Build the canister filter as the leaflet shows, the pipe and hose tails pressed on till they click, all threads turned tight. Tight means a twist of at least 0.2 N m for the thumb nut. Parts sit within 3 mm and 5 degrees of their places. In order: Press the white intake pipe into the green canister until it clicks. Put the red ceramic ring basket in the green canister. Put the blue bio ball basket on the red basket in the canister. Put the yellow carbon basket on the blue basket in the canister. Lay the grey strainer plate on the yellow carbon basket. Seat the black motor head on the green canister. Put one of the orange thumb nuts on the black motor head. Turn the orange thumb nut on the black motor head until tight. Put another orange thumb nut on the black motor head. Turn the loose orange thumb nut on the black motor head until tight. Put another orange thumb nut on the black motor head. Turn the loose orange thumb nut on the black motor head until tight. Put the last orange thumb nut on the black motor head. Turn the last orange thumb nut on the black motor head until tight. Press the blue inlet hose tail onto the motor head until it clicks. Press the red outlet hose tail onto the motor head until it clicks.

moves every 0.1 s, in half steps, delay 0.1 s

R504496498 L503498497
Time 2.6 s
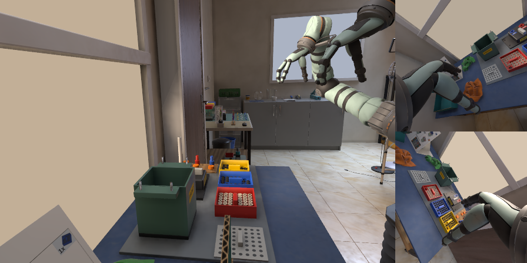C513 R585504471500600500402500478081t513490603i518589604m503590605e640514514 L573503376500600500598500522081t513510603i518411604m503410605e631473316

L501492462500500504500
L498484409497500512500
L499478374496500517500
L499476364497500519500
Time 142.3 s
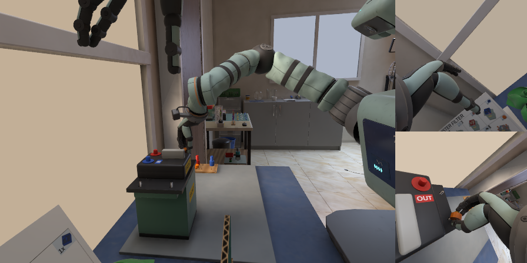C513 R489551424500600499456500590024t513522604i520558605m505558605e552486452 L482492319466594505593534487081t513510603i518411604m503410605e557482253

R502498499
hold
Rt500499500m500501500
hold
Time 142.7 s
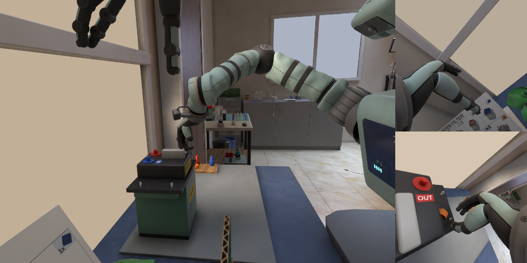C513 R489552424500600500455500589028t512519604i520560605m505559605e553486453 L482492319466594505593534487081t513510603i518411604m503410605e557482253

R503496501500498500500t500497500i500502500m500502500
R500490500499486503500t500494500i500506500m500506500
R497484497497474503500
R494486496495460504500
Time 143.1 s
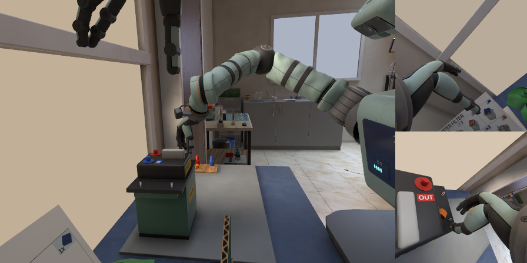C513 R488550424499600499449500586035t512516604i520563605m505563605e553487454 L482492319466594505593534487081t513510603i518411604m503410605e557482253

R494492494493450504500
R492496494493448504500
R492498494493448504500
R492498494491446505500
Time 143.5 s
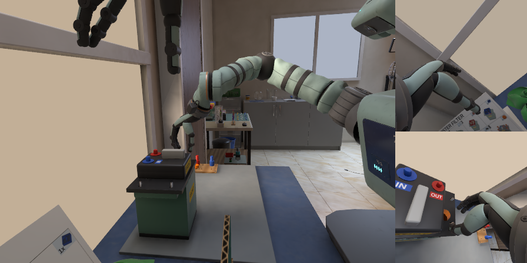C513 R486549422498600494421502562040t512513604i520566605m505566605e557491463 L482492319466594505593534487081t513510603i518411604m503410605e557482253

R492496494492446507500
R491496492494446506500
R491496492493448504500
R497496497495466504500
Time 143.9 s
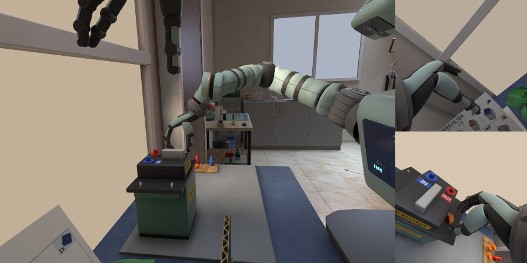C513 R484549420497599488403500525040t512513604i520566605m505566605e561498472 L482492319466594505593534487081t513510603i518411604m503410605e557482253

hold
R502498499
hold
hold
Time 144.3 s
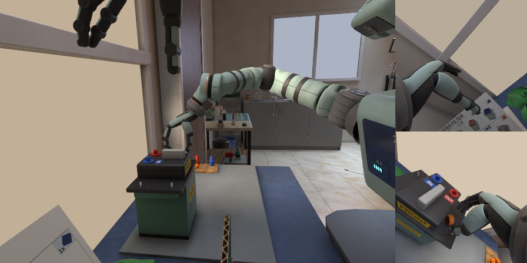C513 R483549420497599487401499515040t512513604i520566605m505566605e562501474 L482492319466594505593534487081t513510603i518411604m503410605e557482253

hold
R504508499492510501500
R503518497484518501500
R503522497486514503500
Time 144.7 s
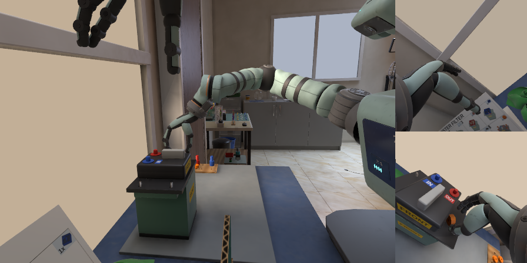C513 R483551420496598482402500520040t512513604i520566605m505566605e562501475 L482492319466594505593534487081t513510603i518411604m503410605e557482253

R502522499494508500500
R502520499
R504516499
R504510499
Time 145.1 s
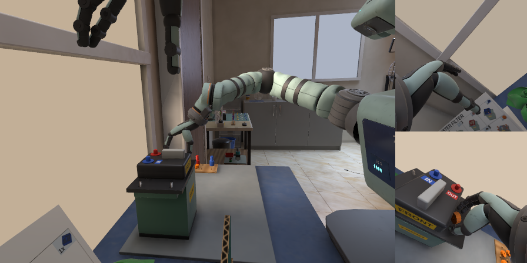C513 R483556419495597478403501525040t512513604i520566605m505566605e562504475 L482492319466594505593534487081t513510603i518411604m503410605e557482253

R503502501
hold
hold
Rt500503500i500497500m500497500
Rt500505500i500495500m500495500
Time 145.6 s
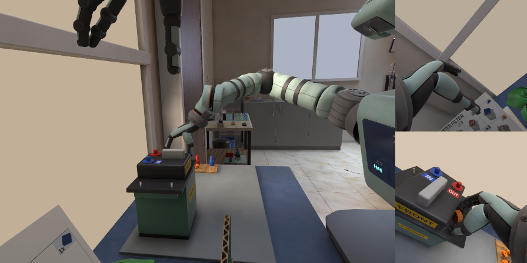C513 R483557419495597478403501525039t512514604i520565605m505566605e562505475 L482492319466594505593534487081t513510603i518411604m503410605e557482253

hold
Rt500504500i500495500m500495500
Rt500503500i500495500m500495500
Rt500503500i500495500m500495500
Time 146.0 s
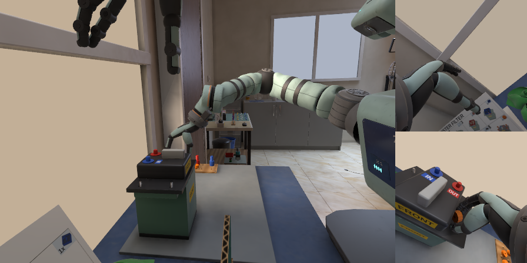C513 R483557419495597478403501525030t512518604i520560605m505560605e562505475 L482492319466594505593534487081t513510603i518411604m503410605e557482253

Rt500503500i500495500m500495500
Rt500503500i500495500m500495500
Rt500504500i500495500m500495500
Ri500495500m500495500
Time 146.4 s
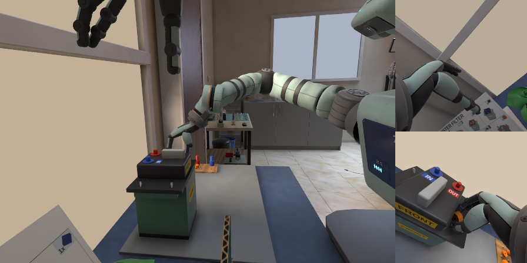C513 R483557419495597478403501525020t513521604i520554605m505554605e562505475 L482492319466594505593534487081t513510603i518411604m503410605e557482253

Rt500504500i500495500m500495500
Rt500504500i500494500m500495500
Rt500499500i500494500m500495500
Rt500501500i500498500m500499500
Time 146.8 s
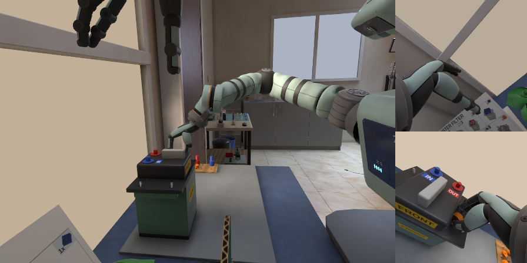C513 R483557419495597478403501525013t513524605i520549606m505550606e562505475 L482492319466594505593534487081t513510603i518411604m503410605e557482253

Rt501506498i499498498m500498498
Rt501512497i499497498m500497498
Rt501513497i499496498m500496498
R503492501
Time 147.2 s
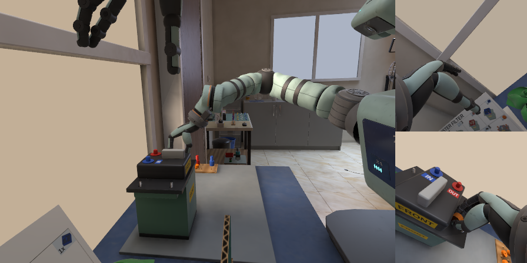C513 R483557419495597478403501525011t513525604i520548605m505549605e562505475 L482492319466594505593534487081t513510603i518411604m503410605e557482253

R504486505t500507498i499497499
R502482506
R502484506
R503488503
